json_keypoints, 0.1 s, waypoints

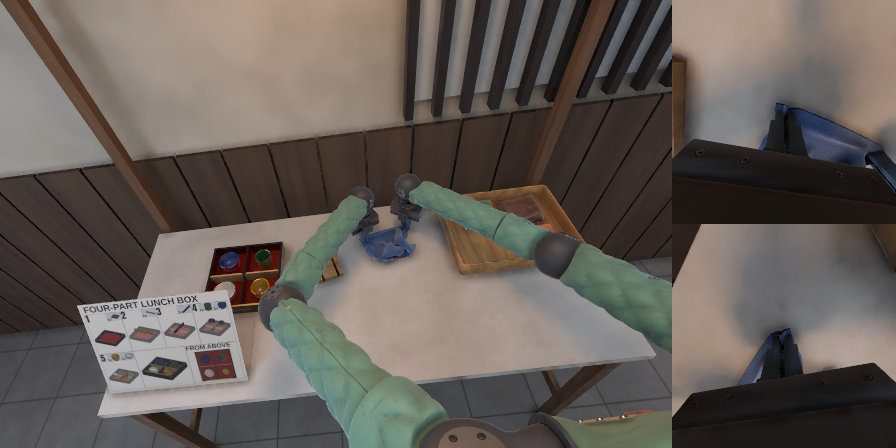R 956 142 815, 0 0 -100, -54 -84 0, 4. L 921 307 816, 1 0 -100, 43 -90 0, 4. Base. Camera 46 353 1878, 67 4 -74, -6 -99 -10
{"right": {"points": [956.1, 142.0, 935.4, 962.5, 151.9, 815.4, 949.6, 131.9, 815.4]}, "left": {"points": [920.3, 307.1, 935.9, 926.1, 296.1, 815.9, 915.9, 317.6, 815.8]}, "base": [0.0, 0.0, 0.000]}

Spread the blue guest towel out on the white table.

{"right": {"points": [955.9, 141.3, 941.2, 961.4, 150.0, 821.2, 950.4, 133.2, 821.2]}, "left": {"points": [920.9, 307.8, 941.8, 925.3, 298.4, 821.8, 916.8, 316.5, 821.8]}, "base": [-0.1, -0.6, 0.000]}
